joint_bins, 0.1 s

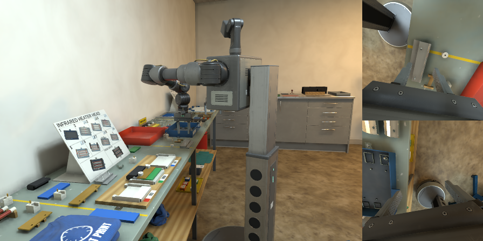R joints 113 65 -128 119 -71 1 9, 411 -444 147, 0 0 -100, -75 -66 0, 110. L joints 92 1 -109 114 -71 -5 133, 378 25 94, -2 0 -100, 93 36 -1, 54. Torso joints 829. Base. Camera -497 1322 461, 56 -81 -18, -83 -56 -2

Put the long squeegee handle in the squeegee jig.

128 128 128 128 128 128 128 255 124 127 126 124 129 125 126 148 128 128 128 128
